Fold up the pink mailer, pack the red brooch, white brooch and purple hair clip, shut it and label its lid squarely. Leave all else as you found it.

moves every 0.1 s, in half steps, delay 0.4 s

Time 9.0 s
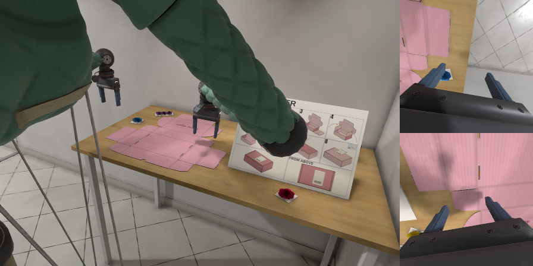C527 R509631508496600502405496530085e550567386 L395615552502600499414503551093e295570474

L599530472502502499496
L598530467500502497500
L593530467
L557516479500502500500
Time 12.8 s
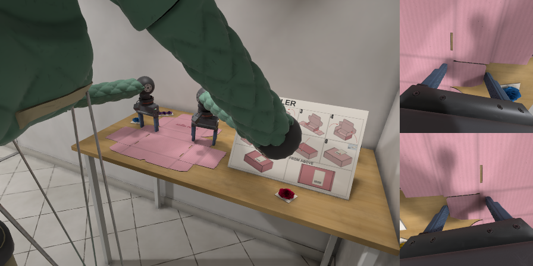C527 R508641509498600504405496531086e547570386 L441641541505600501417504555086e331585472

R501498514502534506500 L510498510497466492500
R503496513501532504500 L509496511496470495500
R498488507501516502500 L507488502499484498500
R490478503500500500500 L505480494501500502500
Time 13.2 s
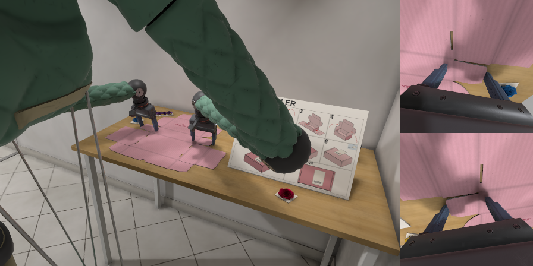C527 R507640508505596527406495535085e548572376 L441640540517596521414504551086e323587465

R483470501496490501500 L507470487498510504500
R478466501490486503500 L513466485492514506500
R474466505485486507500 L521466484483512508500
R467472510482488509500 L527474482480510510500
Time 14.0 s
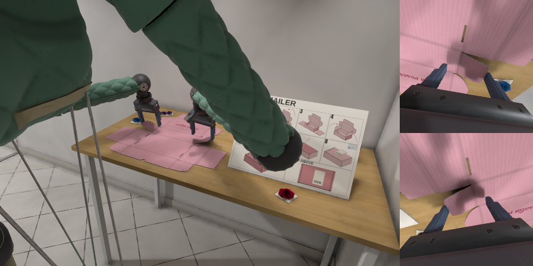C527 R506634511506598520411496546087e545573381 L444634541512598517409504540087e329588466

R464478515504500528500 L534480479480500480500
R466494511509500525490 L528494481486502478460
R469510509511500524500 L525510483489500476500
R475520509511500521495 L525520486490500477465
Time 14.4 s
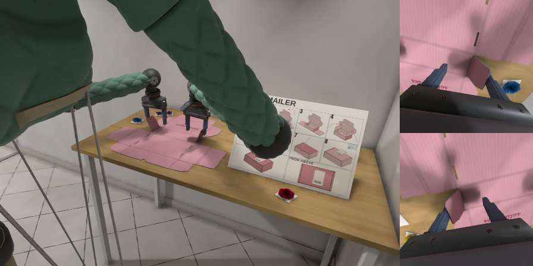C527 R498630515496600507410494543062e542572391 L452630537508600501410506543085e340587470

R479528511513500523500 L520530487489500476500
R483530508513500523500 L515528493489500476500
R491520505508500517500 L506520495492500483500
R499502498502500503511 L499502498499500496512
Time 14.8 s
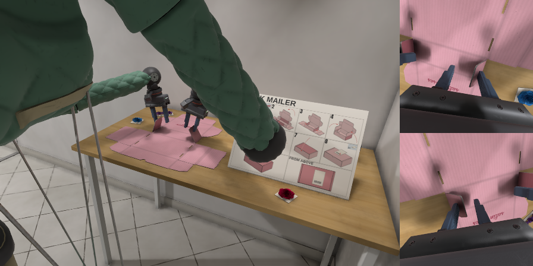C527 R491629518478597510413475542035e539575390 L458629534522597490412524542045e343589467

R515468491495500486500 L482468506508500514500
R531442478486500473527 L463442514514500527526
R535438460484498469500 L446438506515502529500
R532450443486496473510 L434452490514504527511
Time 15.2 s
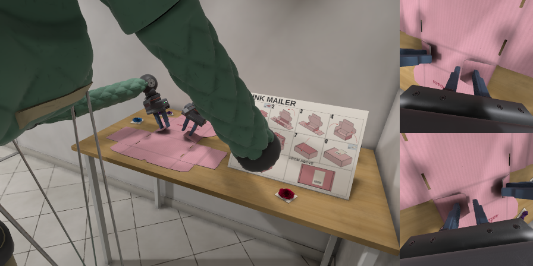C527 R488635519463591517418460540031e535579386 L462635532536591482418541539030e343592462

R522464427490496477500 L429464474511504524500
R515470421491494479508 L428470462510506520508
R503484412492494483500 L428484449508506514500
R494496406494494489503 L428498439506508511503
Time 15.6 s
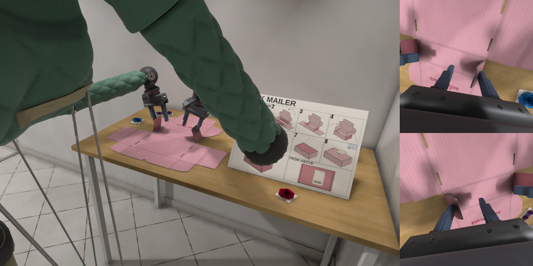C527 R493626516477597511412475541057e541574388 L455626534523597489413525542057e340589467

R484512397495492494500e522496440 L430512425503508508500
R474520391496492495503e520498434 L429520414501508504503
R467528392498492497500 L432526408500508503500
R464530394499492498504 L437530407501506502503
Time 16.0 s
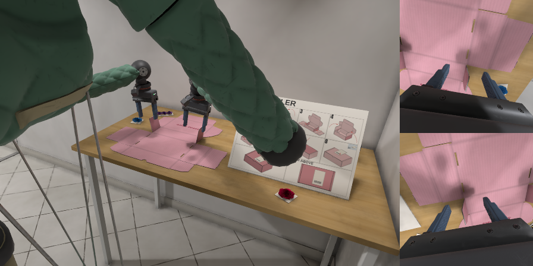C527 R497620500492600505408491539076e548571380 L441620526509600497412509547076e328587466

R462532395500494500500 L439534408501506502500
R463532402500494500500 L443534410500506500500
R477522437 L465520441
R492506476 L486506478498502501500
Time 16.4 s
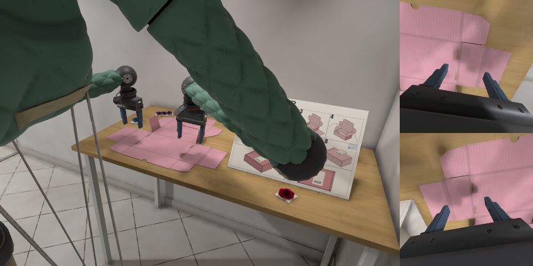C527 R492625478496600502406495534082e553570365 L427624509505600498415505552082e311588457

R499500498
hold
hold
hold
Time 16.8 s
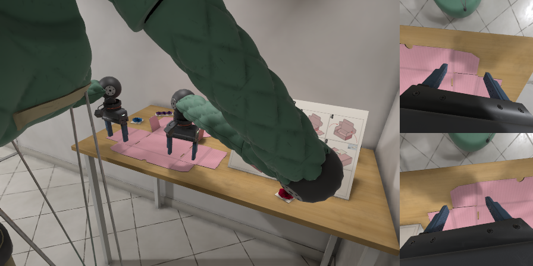C527 R486631459496600502405495530086e554571351 L416631492505600499417505555085e297587446

L498496494
R496496495
R498496497
hold
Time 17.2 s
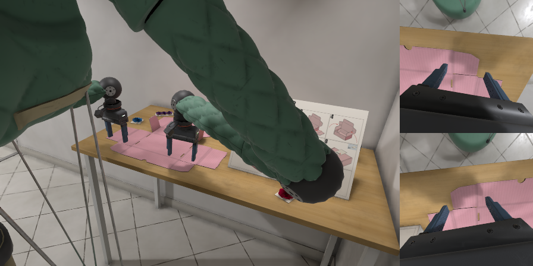C527 R486631459496600502405495530086e553571351 L416631493504600498417504555085e298587446

hold
R502532499 L505530496
R503560498 L508558494
R502556496 L507556492
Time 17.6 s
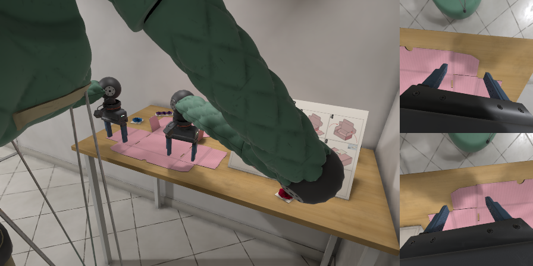C527 R485631459496600502405495530086e553571350 L416631492504600498417504555085e298587446

R500530500 L502530496
L499512498
R499502498
hold
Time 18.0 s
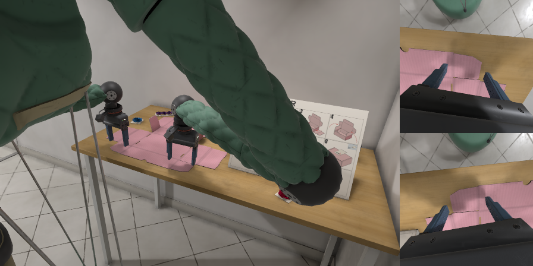C527 R486637459496600502405495530086e552572350 L417637492504600498417504555085e299588445

hold
R497498500 L499498498
R496498501 L502498499
R492496503 L505496496
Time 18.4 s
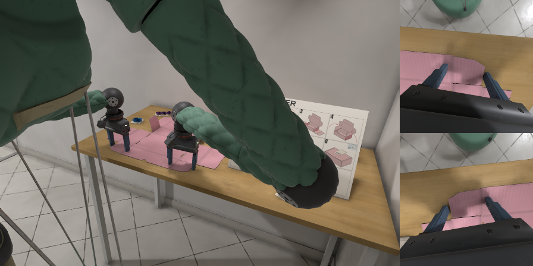C527 R486641459496600502405496530085e551573350 L418641491504600498417504555084e299589444

R490496503 L506496495
L504498495
hold
hold
hold
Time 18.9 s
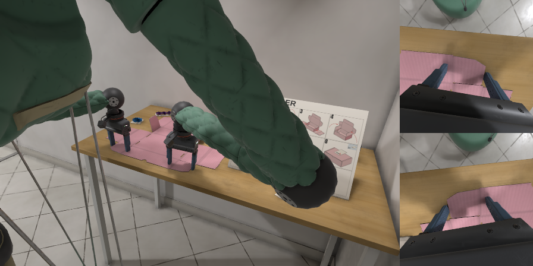C527 R485641459496600502405496530086e551573350 L418641491504600498417504555085e300589444

R496496501515500496500e504496489 L503496498513500490500
R494494502530500492500 L503494498524498482500
R493492498538502491500 L501492494532498476500
R493492498538504491500 L502492496532496476500e458490464
R496494505524516495500 L507492500519484483500
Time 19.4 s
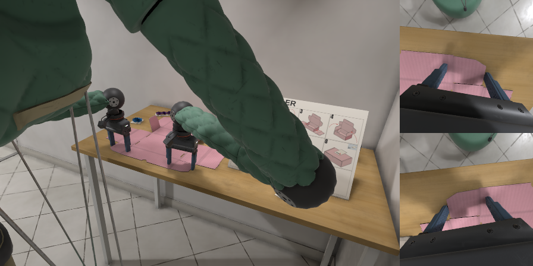C527 R485641459496600502405496531087e550574350 L418641491503600498417504555086e300589444

R500494513511528501500 L509494505504472489500
R502496516504534505500 L510498510497466492500
R503496513502532506500 L509498511496470495500
R498488507501516502500 L505488504499484498500
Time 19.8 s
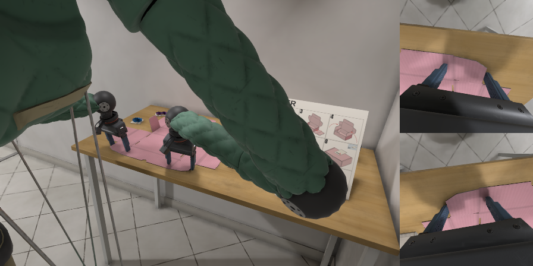C527 R485640459503597523405495531087e551573341 L418640491516597518416504554086e292587437

R491480502499500498500 L506480495501498502500
R483470501496490501500 L509472488498510504500
R478468501490488503500e511494534 L512468486492514506500
R472468506485486507500 L519468485485514509500
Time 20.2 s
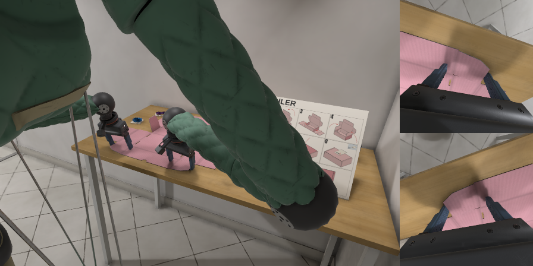C527 R486640462507596527414493550087e546577339 L420640493516596522407507536086e295591431

R469472512480488510500 L527472482480512510500
R458478517480492513500 L539480478478506507500
R450484523481496517471 L548486473475504504473
R451480522487498523500 L546482475475502497500
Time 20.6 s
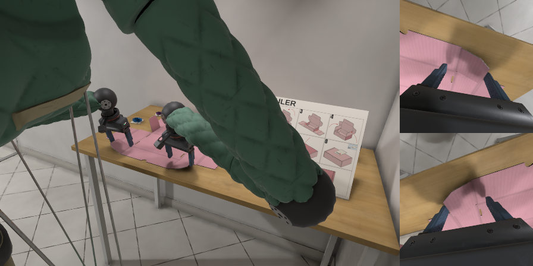C527 R485635462507597523412495548087e547576343 L421635492513597520408504539086e297591433

R457474520496500528464 L540474480475502487461
R463482514504500528500 L533482480480502480500
R467496510508500524490 L530496480486500478490
R470512510510500523500 L527512482487500477500
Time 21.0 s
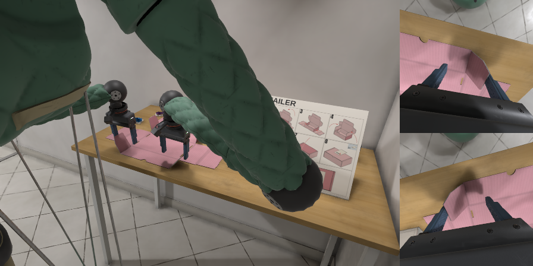C527 R478631464500600509410496543081e545578353 L427631489507600506410504543084e307593439

R474520512513500523495 L522520486490500477495
R477528510514500525500 L518528491489500476500
R483530508513500523500 L517530492489500476500
R491520505507500515500 L509520495492500483500
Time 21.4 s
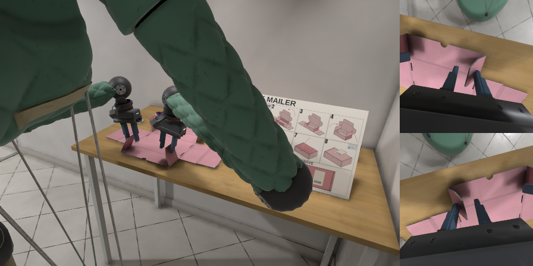C527 R470628468482598508412480543035e542580354 L435628485518598491412520542035e312596437

R497502500502500503508 L500502497498500494508
R510478493497500490500 L485478504505500509500
R522458486490500480517 L475458509510500520517
R531446484486500475500 L467446516512500526500
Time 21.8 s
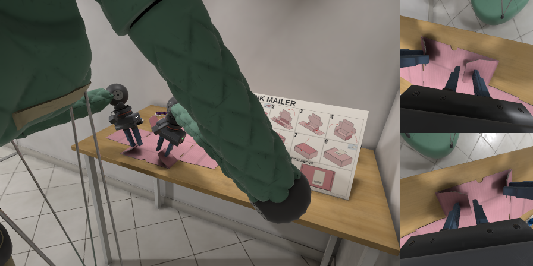C527 R466634470466593516417462540030e540582348 L439634483534593484416538540030e311597431

R534446482488500474513 L463446518514500527513
R537446479488500474500 L460446520514500527500
R544452482488498474500 L468450517513500523486
R562470495491496482500e538468526 L505462526
